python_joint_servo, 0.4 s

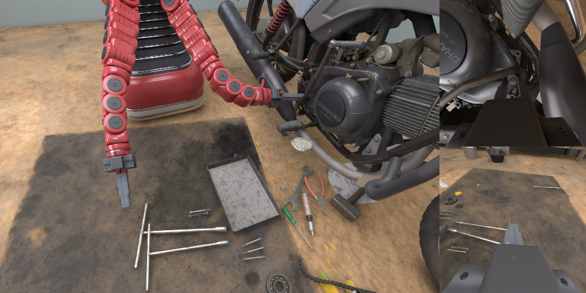R joints -54 16 30 -3 106 -4 -72, 800 -218 203, 84 -9 -53, -10 -99 0, 0. L joints -48 13 26 0 -54 -21 -3, 595 497 269, 17 98 -12, -57 0 -82, 22. Torso joints 106. Camera 1141 -82 794, -59 26 -77, 35 93 4
right.servo_j([-0.943, 0.278, 0.526, -0.044, 1.852, -0.077, -1.253])
right.gripper.move(0.000)
left.servo_j([-0.832, 0.229, 0.446, -0.006, -0.936, -0.372, -0.061])
left.gripper.move(0.022)
torso.move(0.106)

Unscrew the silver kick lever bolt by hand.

right.servo_j([-0.949, 0.277, 0.529, -0.044, 1.855, -0.077, -1.251])
left.servo_j([-0.706, 0.184, 0.370, 0.060, -1.010, -0.418, 0.433])
left.gripper.move(0.000)
